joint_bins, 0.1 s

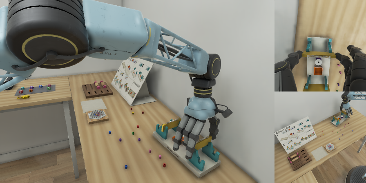R joints 52 59 52 72 124 -71 10, 797 -395 108, -1 -15 -99, -100 10 0, 105, tips 0 -69 176, 30 95 176, 0 59 178, -30 96 176. Torso joints 458. Base. Camera 282 -665 529, 56 73 -40, 80 -61 2

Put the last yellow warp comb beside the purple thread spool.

128 127 127 130 127 130 131 152 128 128 128 128 128 128 128 128 128 128 128 128 128 128 128 128
